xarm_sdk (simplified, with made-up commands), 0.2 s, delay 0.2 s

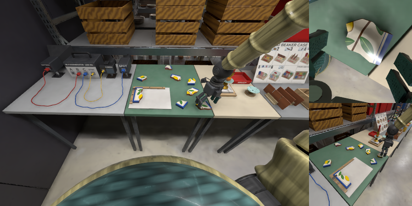R 550 -399 60, 0 1 -100, 15 -99 -1, 101. Camera 128 -11 577, 66 -9 -74, -14 -99 0
arm.set_servo_cartesian([550.3, -399.3, 60.2, -179.7, -0.2, 8.4])
arm.set_gripper_position(765)

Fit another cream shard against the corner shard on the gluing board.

arm.set_servo_cartesian([548.9, -407.7, 34.1, -180.2, 0.0, 8.4])
